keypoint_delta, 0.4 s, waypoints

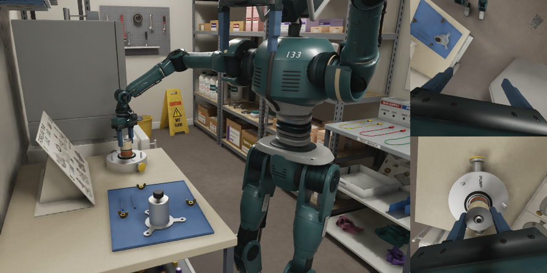R -353 485 1417, 0 100 -1, -56 -1 -83, 51. L 84 30 694, 0 100 0, 71 0 -71, 110. Base. Camera 594, 0 31 95, 100 0 0

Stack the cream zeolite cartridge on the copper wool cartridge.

R500505500495500489508500509 L500500500 B500500500
